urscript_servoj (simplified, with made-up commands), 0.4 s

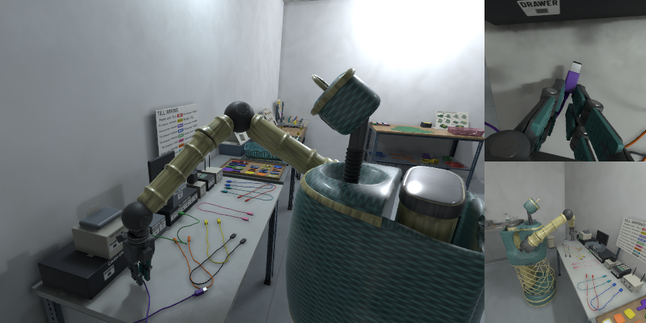R joints 126 -17 60 92 -57 -55 91, 560 361 851, 11 0 -99, -2 -100 0, 14. Torso joints 521. Base. Camera -106 699 1474, 58 -76 -31, -79 -61 2
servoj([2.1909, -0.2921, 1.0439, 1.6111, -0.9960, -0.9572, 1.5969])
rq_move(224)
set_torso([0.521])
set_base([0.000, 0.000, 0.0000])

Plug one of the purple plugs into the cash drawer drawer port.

servoj([2.1108, -0.2894, 1.0933, 1.4987, -1.0670, -1.0182, 1.2307])
rq_move(255)
